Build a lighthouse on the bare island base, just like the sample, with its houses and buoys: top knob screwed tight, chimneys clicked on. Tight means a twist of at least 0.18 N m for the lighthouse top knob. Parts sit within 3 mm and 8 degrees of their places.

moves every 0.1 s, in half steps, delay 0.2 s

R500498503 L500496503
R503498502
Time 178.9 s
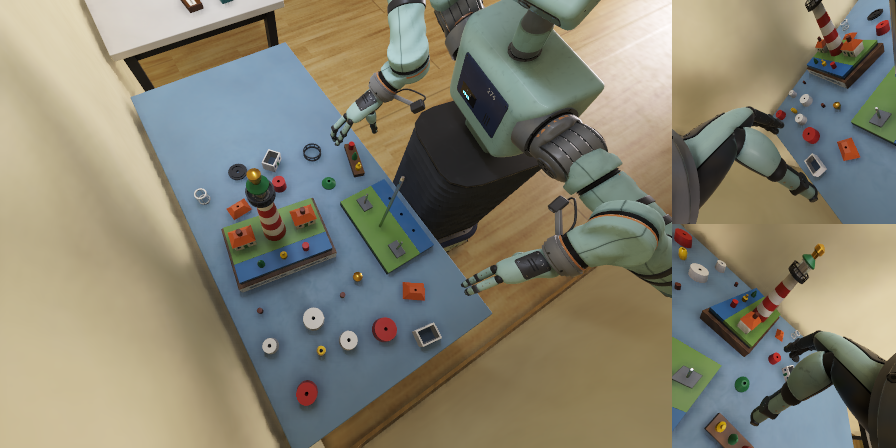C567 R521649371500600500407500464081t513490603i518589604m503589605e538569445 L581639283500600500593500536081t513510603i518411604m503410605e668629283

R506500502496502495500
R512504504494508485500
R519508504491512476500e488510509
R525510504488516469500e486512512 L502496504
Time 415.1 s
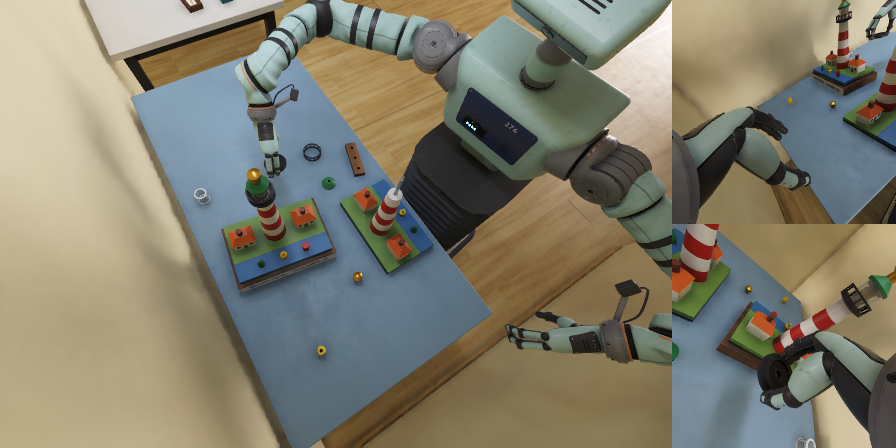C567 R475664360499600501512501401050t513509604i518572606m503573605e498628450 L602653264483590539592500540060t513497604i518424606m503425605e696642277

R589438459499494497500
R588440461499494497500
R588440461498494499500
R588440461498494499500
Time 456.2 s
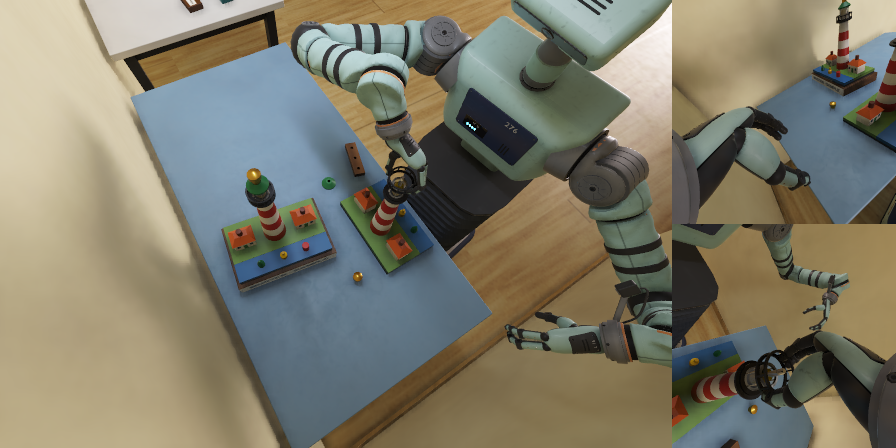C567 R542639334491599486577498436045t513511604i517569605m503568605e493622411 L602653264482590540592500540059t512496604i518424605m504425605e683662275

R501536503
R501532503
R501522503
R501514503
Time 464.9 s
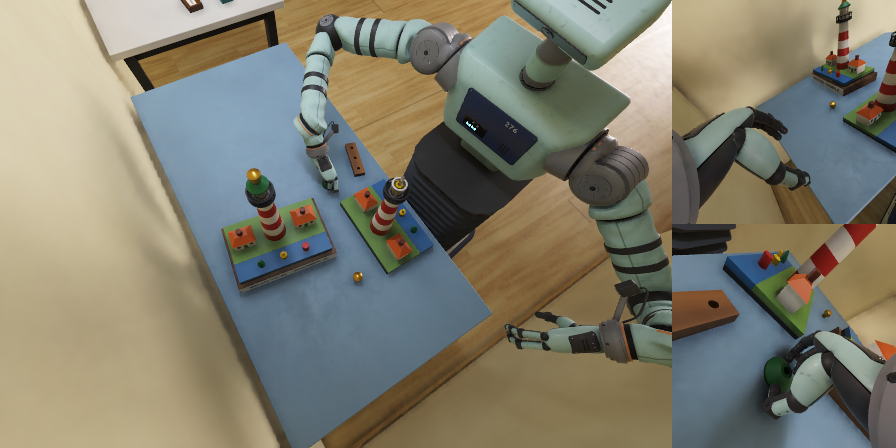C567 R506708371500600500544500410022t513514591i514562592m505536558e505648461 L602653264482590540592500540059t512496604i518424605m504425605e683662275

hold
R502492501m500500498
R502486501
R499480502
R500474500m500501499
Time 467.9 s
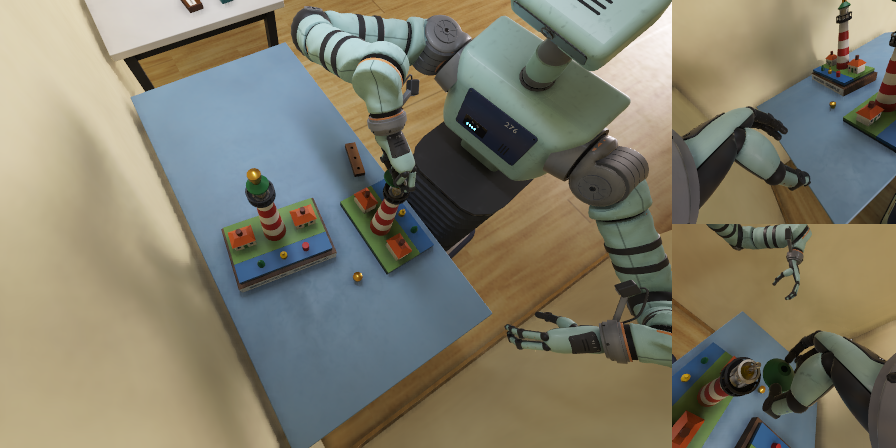C567 R537633331501600502544501410023t513515591i514563592m505537553e494614411 L602653264482590540592500540059t512496604i518424605m504425605e683662275

hold
hold
hold
hold
R499498504
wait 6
R505498506503500495500
R510500507505500489500
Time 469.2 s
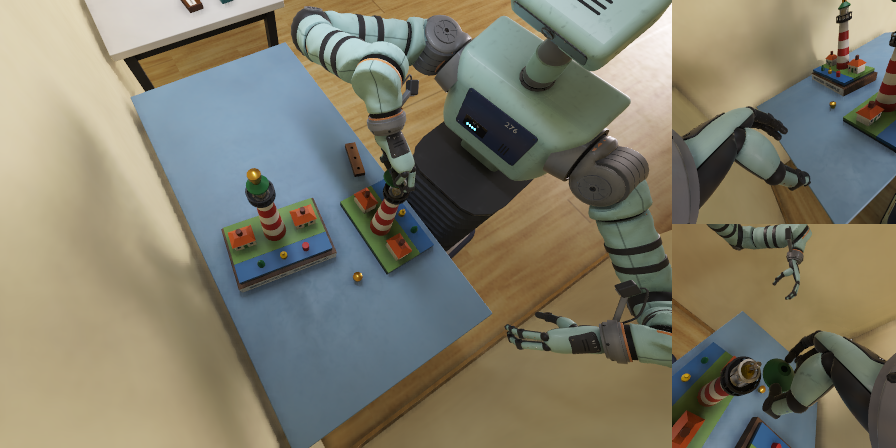C567 R537633331501600502544501410023t513515591i514563592m505537553e494614412 L602653264482590540592500540059t512496604i518424605m504425605e683662275

R510500507505500486500
R510500507506500485500
R509500508506500485500
R509500508505500486500
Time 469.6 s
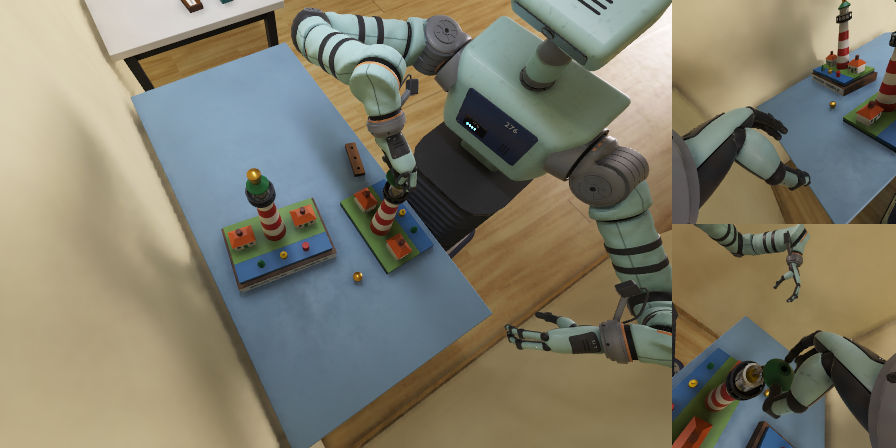C567 R539633332508600505544501410023t513515591i514563592m505537553e494615412 L602653264482590540592500540059t512496604i518424605m504425605e683662275

R510500507505500486500
R510502507506500485500
R510502507505500486500
R508502506504500491500
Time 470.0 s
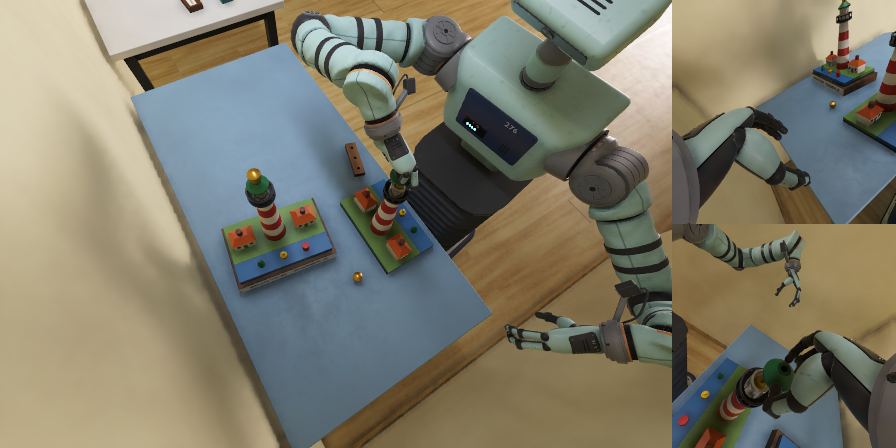C567 R541634333519598509544500410023t513515591i514563592m505537553e494617412 L602653264482590540592500540059t512496604i518424605m504425605e683662275

R505502506502500494500
R502504504
R501508503
R501510503
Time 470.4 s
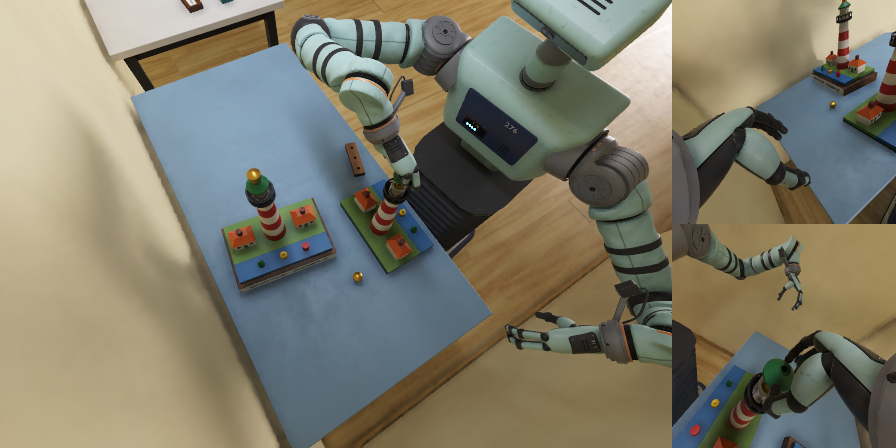C567 R543635334527596512543499410023t513515591i514563592m505537553e493619412 L602653264482590540592500540059t512496604i518424605m504425605e683662275

R501506503
hold
hold
hold
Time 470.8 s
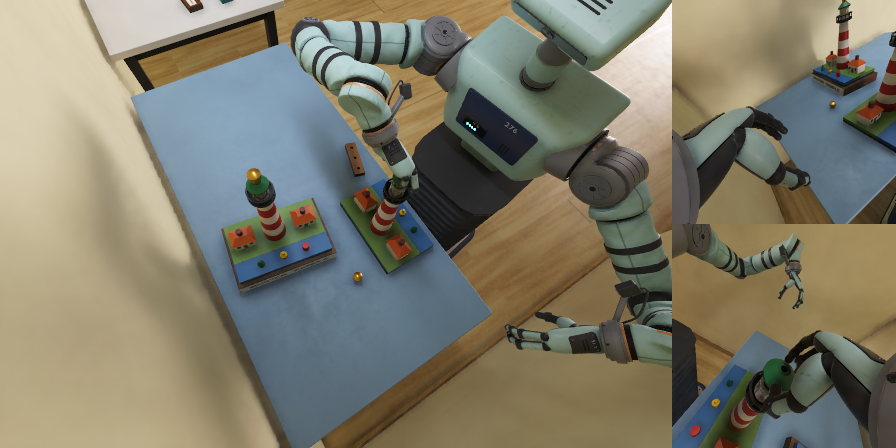C567 R543637334527596512543499410023t513515591i514563592m505537553e493620412 L602653264482590540592500540059t512496604i518424605m504425605e683662275

R499510504
R499524504
R501524503
R501518503
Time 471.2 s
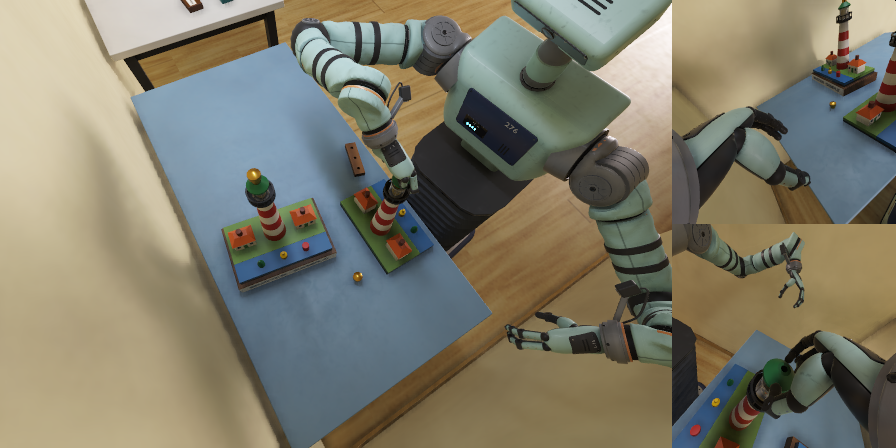C567 R543639334527596512543499410023t513515591i514563592m505537553e493621413 L602653264482590540592500540059t512496604i518424605m504425605e683662275

hold
R501500503
hold
hold
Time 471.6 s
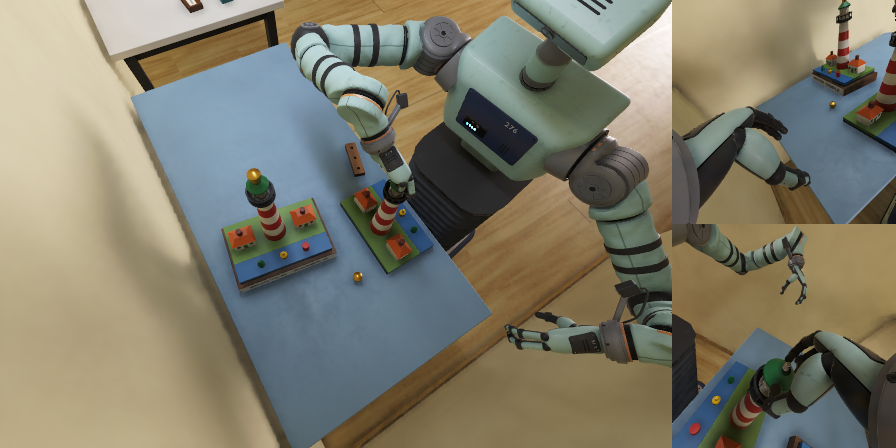C567 R543643334527596512544499410023t514515591i514563592m505537553e493624413 L602653264482590540592500540059t512496604i518424605m504425605e683662275

R501498503t500503499i501496499
R501496503t499500500i500499500
Rt500499500i500501500
Rt500498500i500502500
Rt499497500i499503500
Rt499493501i499508501m500499504
Rt499491505i499510505m500500505
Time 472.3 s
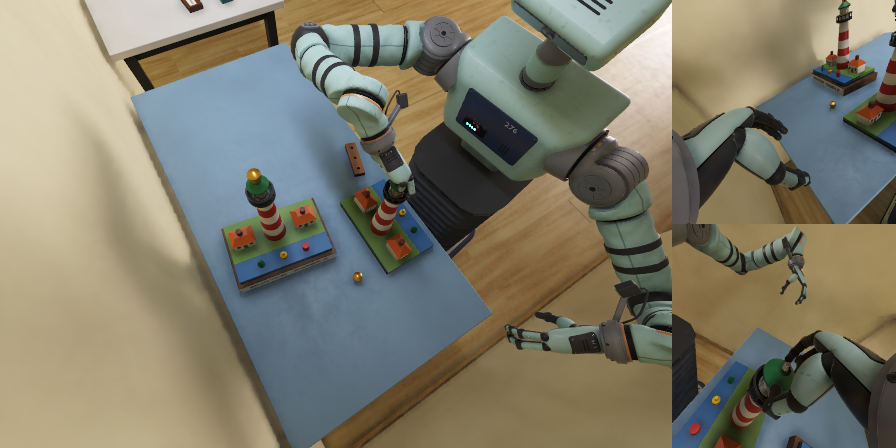C567 R543643334527596512544499410024t513514591i514564592m505537553e493624413 L602653264482590540592500540059t512496604i518424605m504425605e683662275

Rt500493505m500500505
Rm500500505
R499494502m500500504
R493480500m500500503
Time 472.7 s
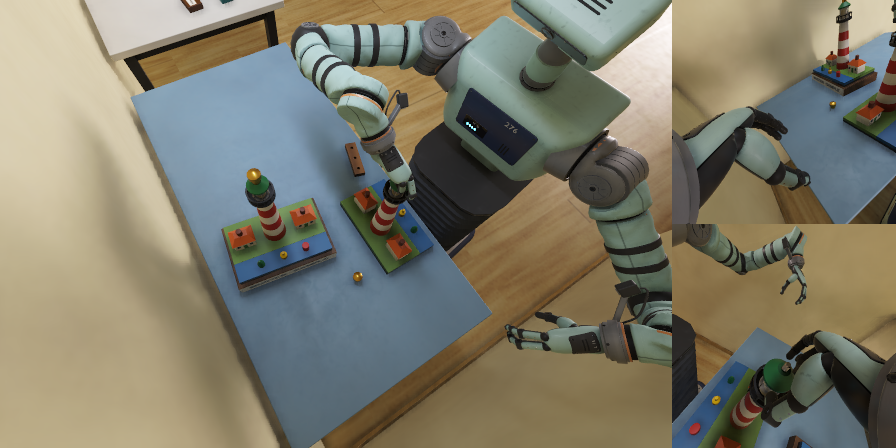C567 R543643334527596512544499410037t512506595i512574596m505537558e493624413 L602653264482590540592500540059t512496604i518424605m504425605e683662275

R486464495
R475450490
R468452483501500503500t500501500i500499500
R464500471497500508500t500501499i500499499
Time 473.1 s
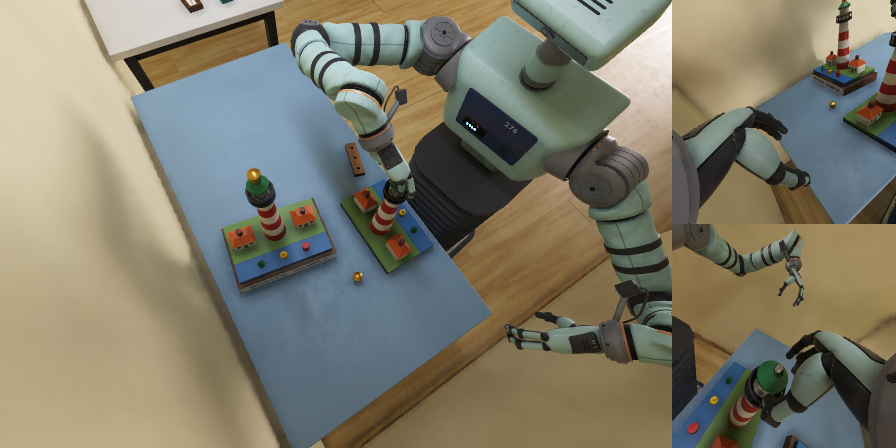C567 R541639333527596512544499410039t513504596i512575597m505537562e493621412 L602653264482590540592500540059t512496604i518424605m504425605e683662275

R460554460495500511500t500502498i500498498
R456580455494500513500t500503500i500497500
R457586453493500514500t500501498i500498498
R461588454493502514500t500501501i500498500
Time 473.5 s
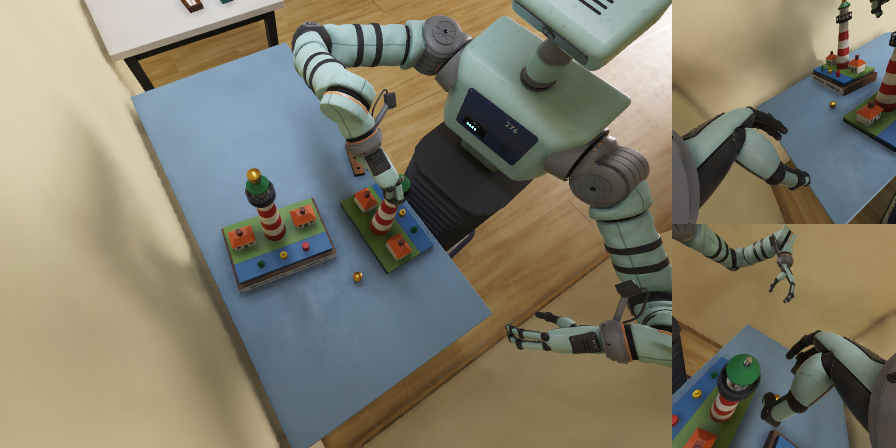C567 R533639326523597511544500410037t513506595i513573596m505537562e494622408 L602653264482590540592500540059t512496604i518424605m504425605e683662275

R464588453493502514500t500504500i500496499m500500498
R471590451493500514500t500501497i500499497m500500501
R482592449493500514500t500501500i500500499m500499500
R499592446493500514500t500498498i500501497m500500501
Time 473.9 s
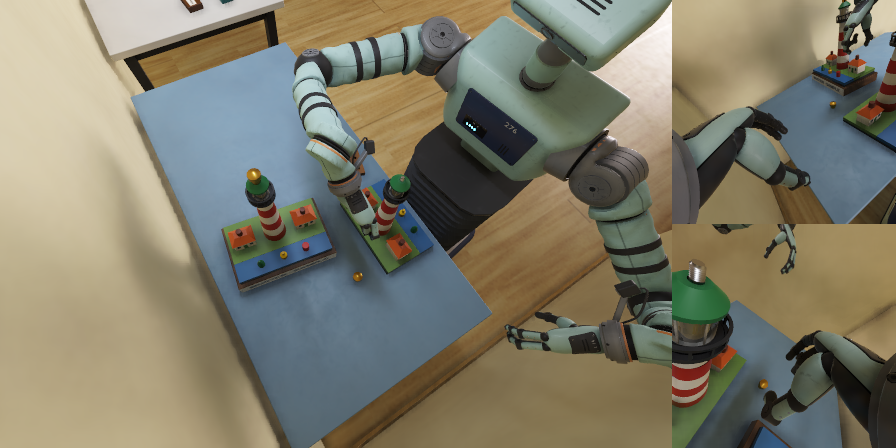C567 R524659315513599506543500410033t513508595i513570595m505537562e495633402 L602653264482590540592500540059t512496604i518424605m504425605e683662275

R513590446494500513500t500500499i500501500
R520584453495502511500t500503498i500498499m500500499
R519578465496502509500t500502498i500499499m500500501
R514560480495500507500t500501500i500498500m500500501
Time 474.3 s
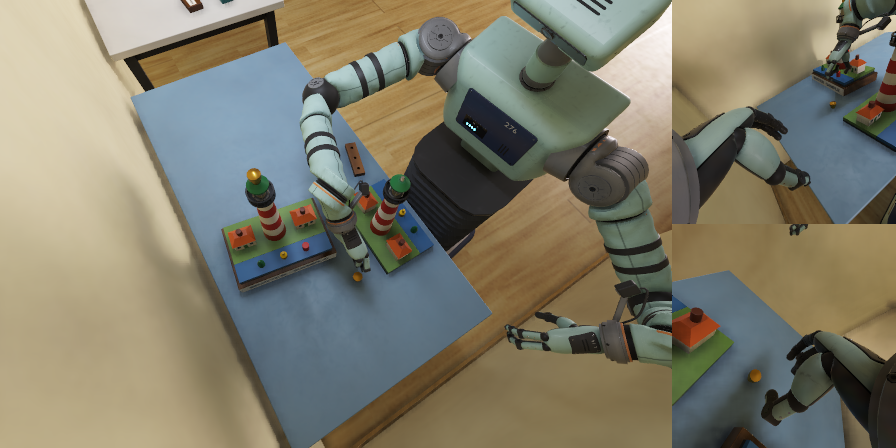C567 R522679302504600503544500410032t513508593i513570592m505537562e501645393 L602653264482590540592500540059t512496604i518424605m504425605e683662275

R507542493t500503500i500497499m500500498
R503520499t500500499i500500499m500500499
Rt500499499i500501499m500500501
Rm500500501
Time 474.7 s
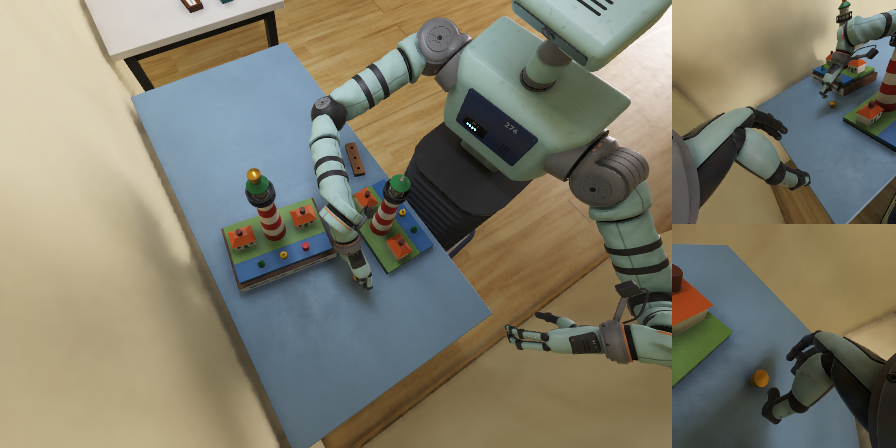C567 R525693297500600501544501410029t513511592i513567592m505537562e505652389 L602653264482590540592500540059t512496604i518424605m504425605e683662275

Rm500500501
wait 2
Rt500500501i500501502
Rt501497506i499506508
Rt501490511i499514512
Rt500484511i500521508
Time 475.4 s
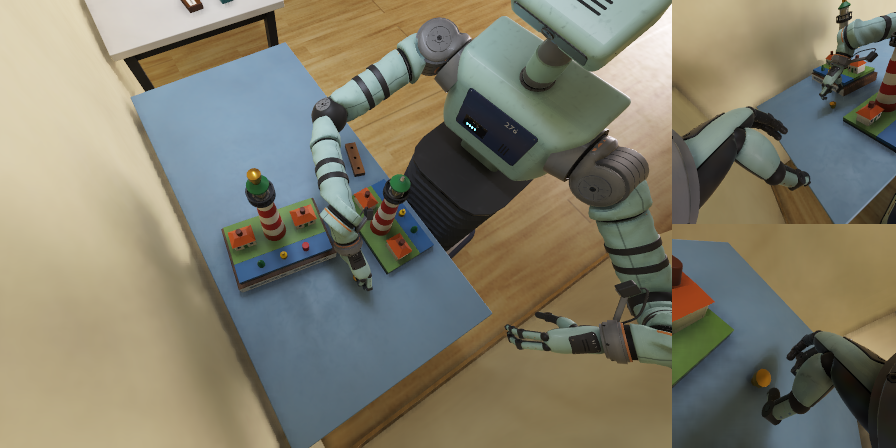C567 R525694297500600500544500410032t513509593i512571595m505536562e505653389 L602653264482590540592500540059t512496604i518424605m504425605e683662275

Rt499484506i501513504
Rt500490502i502504501
Rt500496500i501499501
hold
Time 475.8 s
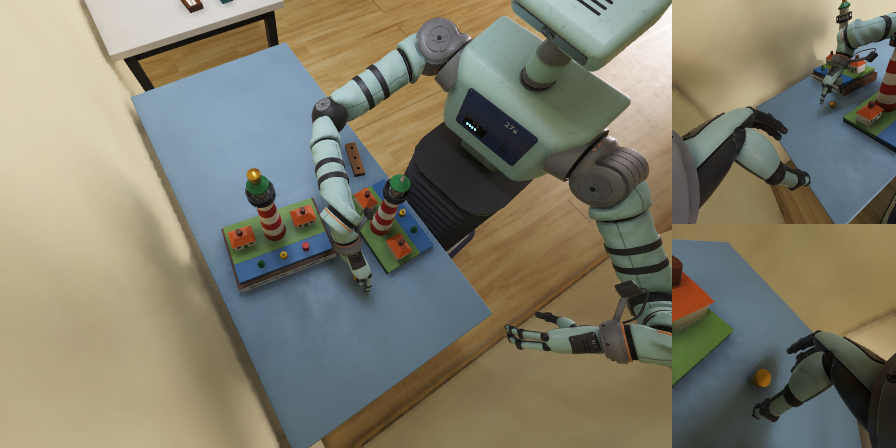C567 R525694297500600500544500410058t513493604i512590603m505536562e505653389 L602653264482590540592500540059t512496604i518424605m504425605e683662275

Rt500499500
R501502503t500507501i500491502
R502510504t500513501i500488502
R502518504i500489501
R502520504t500509500i500489499
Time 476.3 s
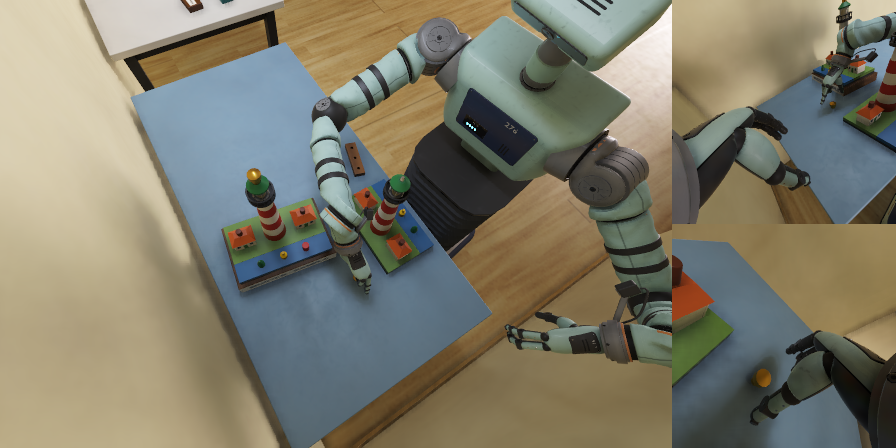C567 R525695297500600500544500410055t513493604i513584605m505536562e505654389 L602653264482590540592500540059t512496604i518424605m504425605e683662275

R505520503t500505499i500490500
R505520503t499503498i499489500
R502516504t499508499i499488500
R501510503t500510500i500488500
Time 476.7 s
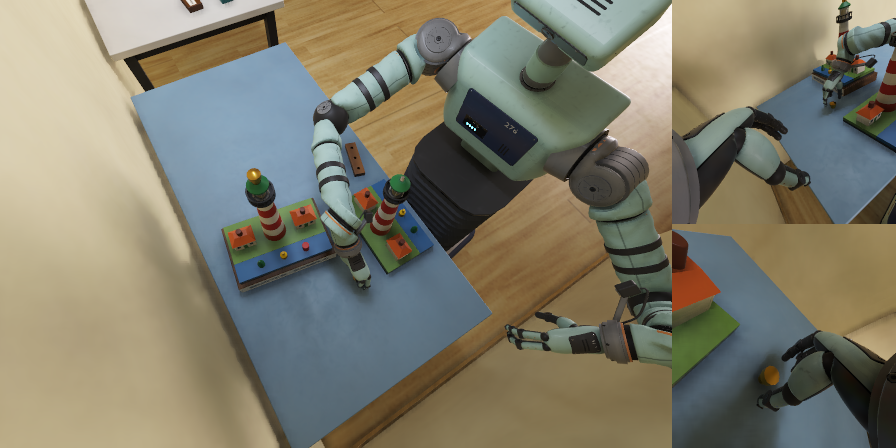C567 R526699297500600500544500410036t513505605i513571605m505536562e506656389 L602653264482590540592500540059t512496604i518424605m504425605e683662275

Rt500511500i500494500
Rt500510500i500494500
Rt500503500i500495500
Rt500504500i500493500
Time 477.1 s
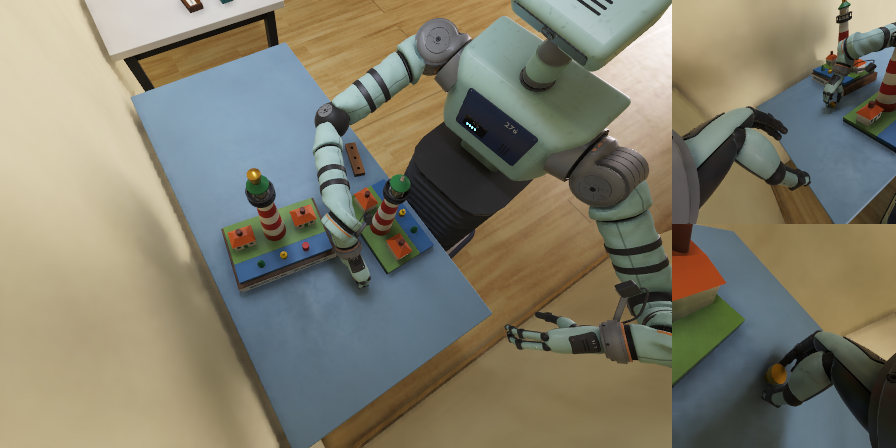C567 R526702297500600500544500410019t513516605i513558606m505536562e507657389 L602653264482590540592500540059t512496604i518424605m504425605e683662275

Rt500504500i500497500
Rt500502499i500496499
Rt500506498i501492497m500500499
R501498503t501511497i502487496m500500497
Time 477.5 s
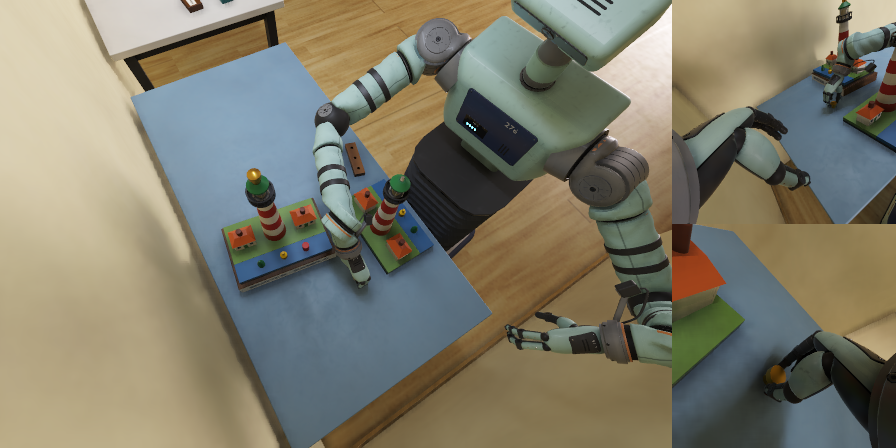C567 R526702297500600500544500410014t513519605i512555606m505536562e507657389 L602653264482590540592500540059t512496604i518424605m504425605e683662275

Rt501515496i502486495
Rt501515497m500500497
Rm500500497
Ri502487496
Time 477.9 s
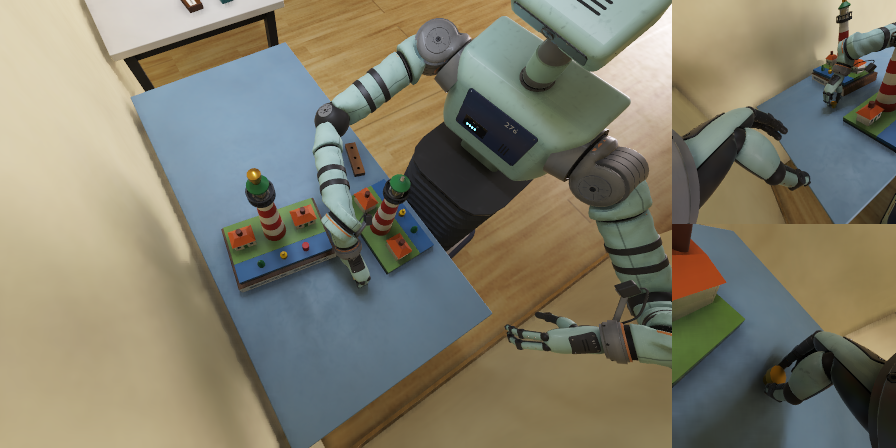C567 R526702297500600500544500410013t513519604i513552605m505537560e507658389 L602653264482590540592500540059t512496604i518424605m504425605e683662275

Rm500500497
R501494503
R501478503
R501458503m500500498
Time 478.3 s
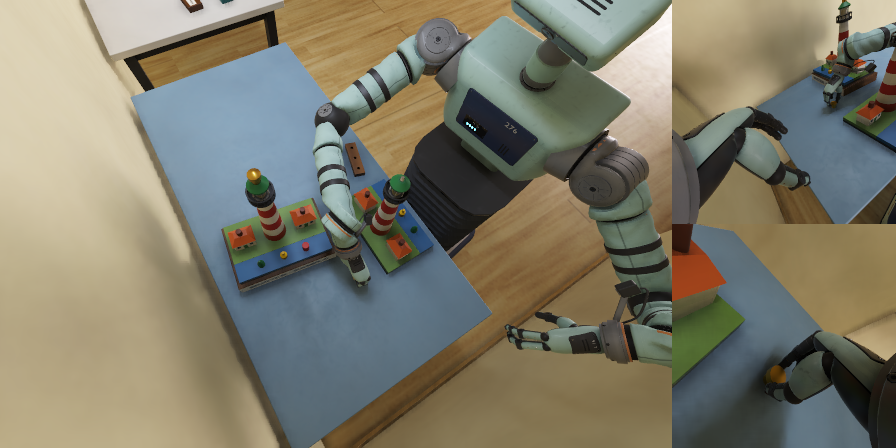C567 R526702297500600500544500410012t512520604i513553605m505537557e507658389 L602653264482590540592500540059t512496604i518424605m504425605e683662275

R500432507500496500500
R498410513499492497500
R493402527502486494500t502513497m500501498
R493402541506478492500
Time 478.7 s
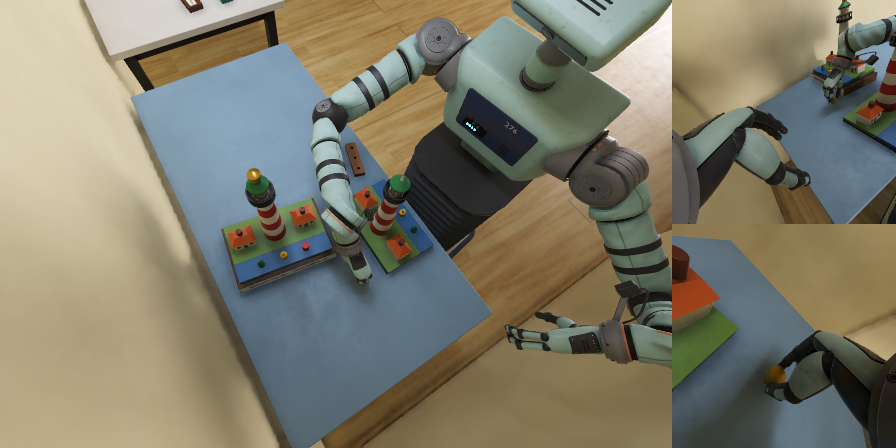C567 R526694297500600500545500410012t512520604i513553605m505537555e505653389 L602653264482590540592500540059t512496604i518424605m504425605e683662275

R496400548507474490500
R501398552506474492500
R507398553503476495500
R514398553501480498500
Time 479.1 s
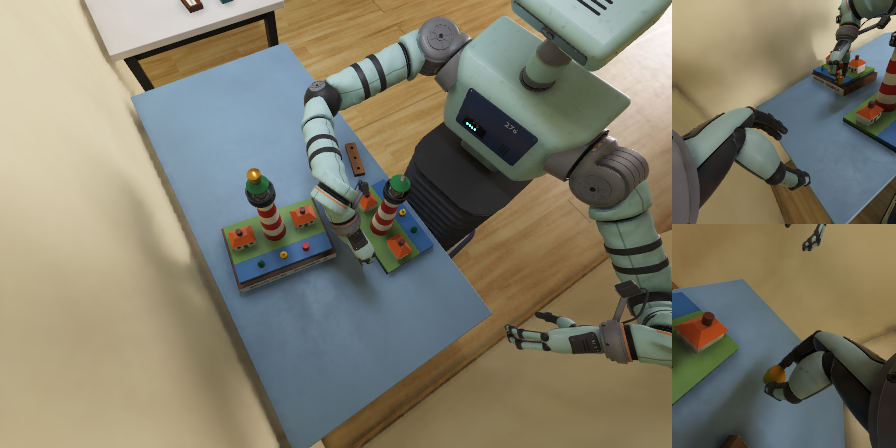C567 R525670306505600504559500419013t513520604i513553605m505538553e499639394 L602653264482590540592500540059t512496604i518424605m504425605e683662275

R521398554499484502500
R527400553498486503500
R532400549498486503500
R536402547496488502500
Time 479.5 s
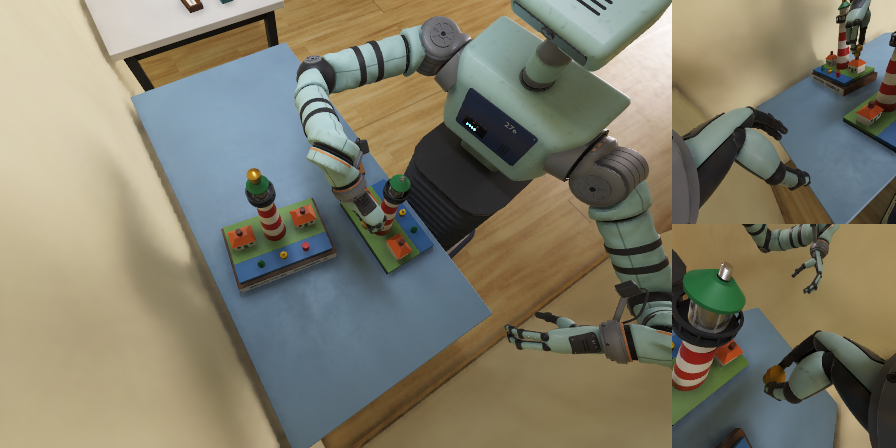C567 R527651316505600504568500427013t513520604i513553605m505538553e496630398 L602653264482590540592500540059t512496604i518424605m504425605e683662275

R544412545496490502500
R549428541496490502500
R540462533
R528498527500498500500
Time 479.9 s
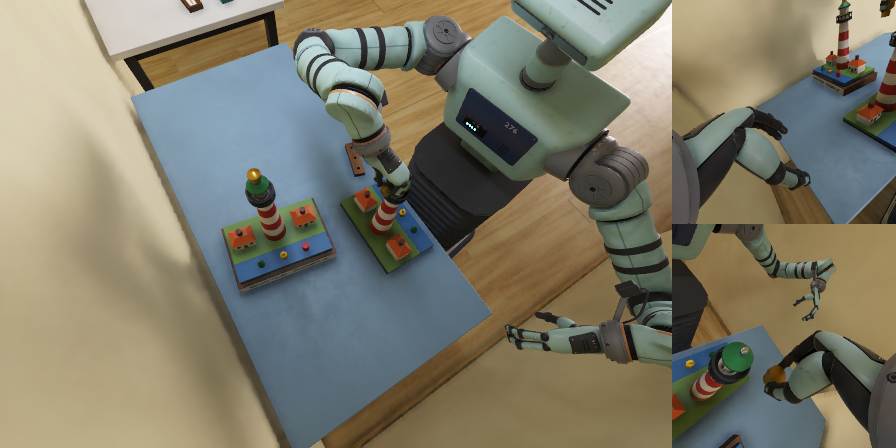C567 R535631326501600501575500433013t513520604i513553605m505538553e496617402 L602653264482590540592500540059t512496604i518424605m504425605e683662275

R513510516
hold
hold
hold
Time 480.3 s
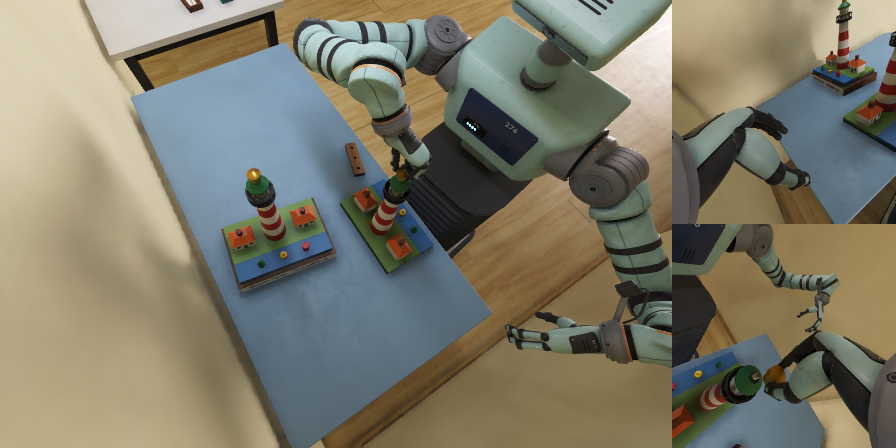C567 R541628331500600500576500435013t513520604i513553605m505538553e495615404 L602653264482590540592500540059t512496604i518424605m504425605e683662275

R502498504
hold
Rt500514496
hold
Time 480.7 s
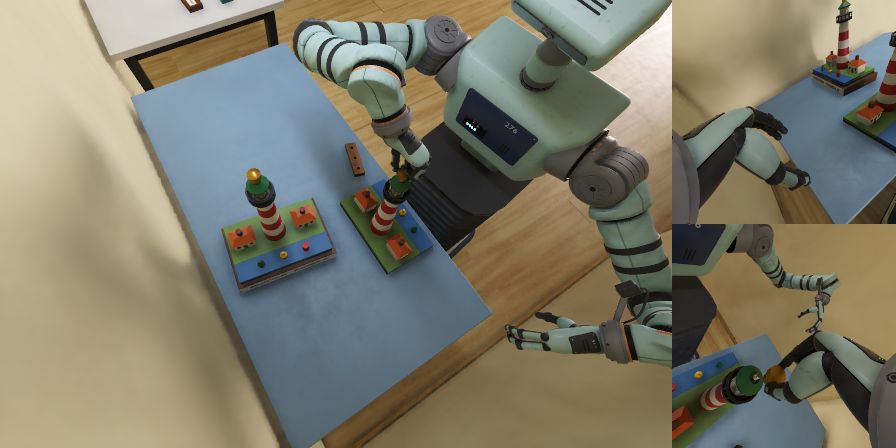C567 R542629331501600500576500435013t513520604i513553605m505538553e495615404 L602653264482590540592500540059t512496604i518424605m504425605e683662275

hold
R501496503
hold
hold
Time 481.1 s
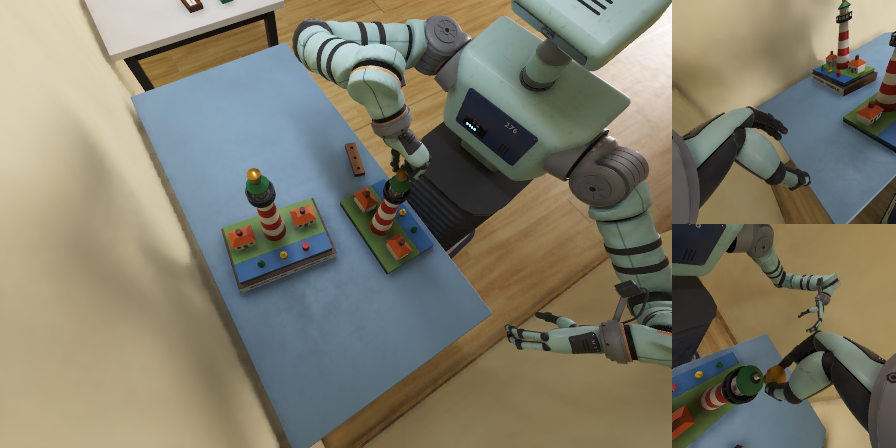C567 R542629331501600500576500435013t513520604i513553605m505538553e495615404 L602653264482590540592500540059t512496604i518424605m504425605e683662275

R508500510
R513504516
R510504514498500499500
R504504508
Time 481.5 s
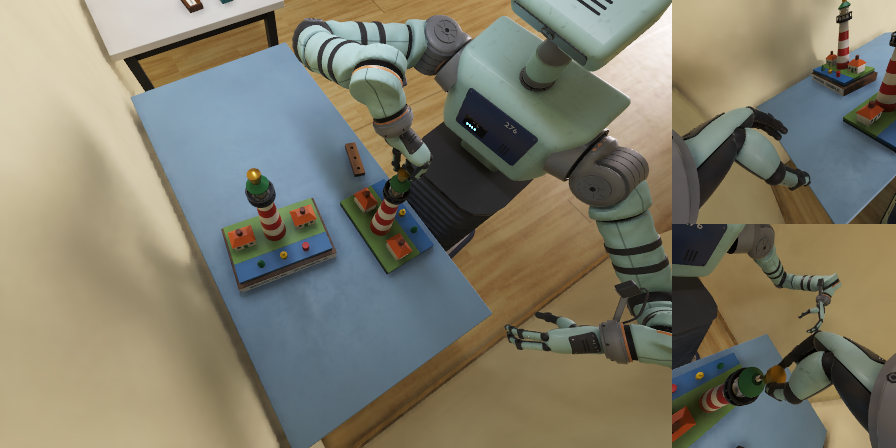C567 R543629332501600500576500435013t512520604i513553605m505538553e495615405 L602653264482590540592500540059t512496604i518424605m504425605e683662275

R501508503
R499508502
R501504503
hold
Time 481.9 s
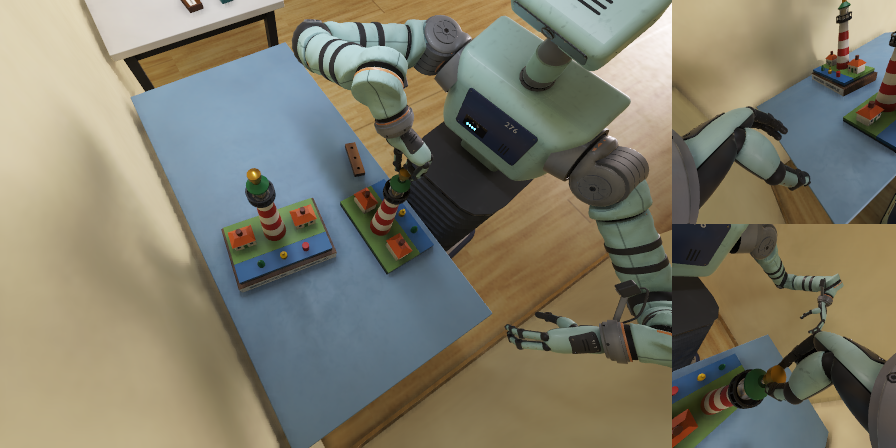C567 R543631333501600500576499435013t512520604i513553605m505538553e495617406 L602653264482590540592500540059t512496604i518424605m504425605e683662275

hold
hold
R501500503
R501504503
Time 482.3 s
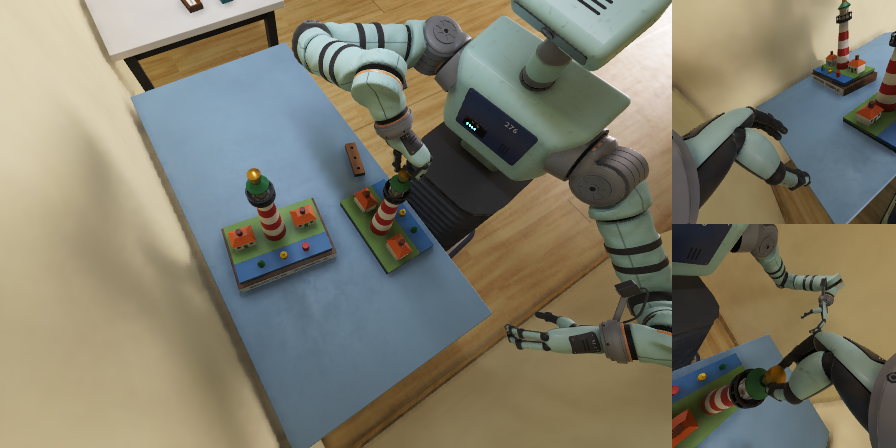C567 R543632333501600500576499435013t512520604i513553605m505538553e495617406 L602653264482590540592500540059t512496604i518424605m504425605e683662275

hold
hold
R499500502500514500500
R499500502500528500500
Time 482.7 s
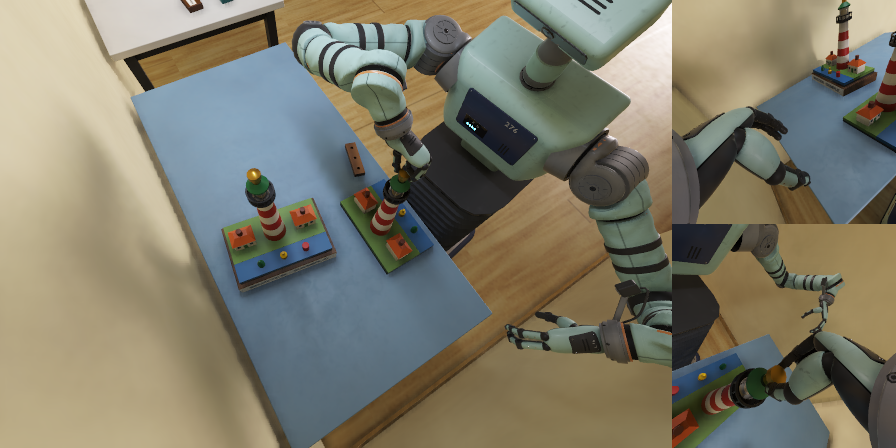C567 R543632333501600500576499435013t513520604i513553605m505538553e495618406 L602653264482590540592500540059t512496604i518424605m504425605e683662275

R499500502500536500500
R499500502500542500500
R499500502500548500500
R499500502500554500500t502513497e501476520
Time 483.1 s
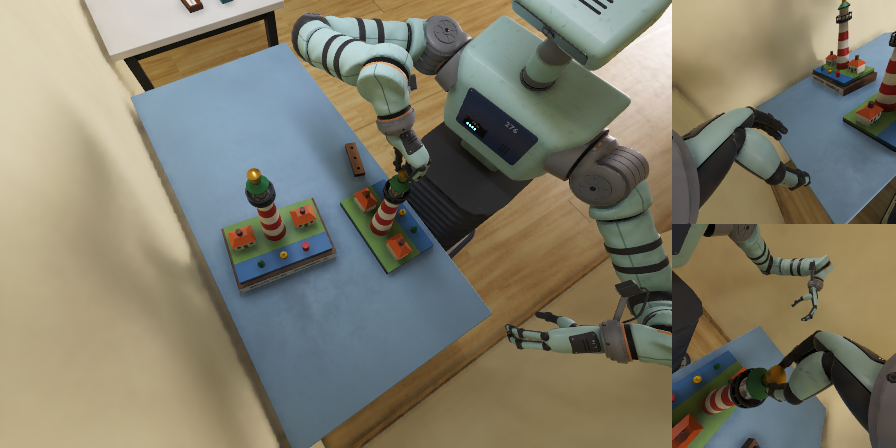C567 R543632333501600500561499420013t512520604i513553605m505538553e494616409 L602653264482590540592500540059t512496604i518424605m504425605e683662275

R499500502500560500500
R499498502500566500500
R499500502498570499500
R499500502498574499500
